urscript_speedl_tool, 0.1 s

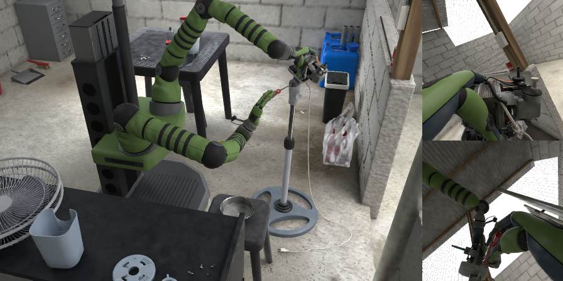R 250 863 1624, 67 -42 61, 7 -79 -61, 17, tips 7 28 147, 24 58 143, 6 64 144. L 419 774 1700, 38 88 29, -64 47 -60, 84, tips 15 8 143, 24 -96 143, 6 -86 143. Camera 1712, -2 56 83, 100 3 0

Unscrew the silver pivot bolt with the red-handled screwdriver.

speedl(in_tool([-0.001, 0.004, -0.008, 0.17, 0.37, -0.89]), a=5) # right
rq_move(249) # right
set_thumb([0.000, 0.000, 0.000]) # right
set_index([0.000, 0.000, 0.000]) # right
set_middle([0.000, 0.000, 0.000]) # right
speedl(in_tool([0.000, 0.000, 0.000, 0.00, 0.00, 0.00]), a=5) # left
rq_move(108) # left
set_thumb([0.000, 0.000, 0.000]) # left
set_index([0.000, 0.000, 0.000]) # left
set_middle([0.000, 0.000, 0.000]) # left
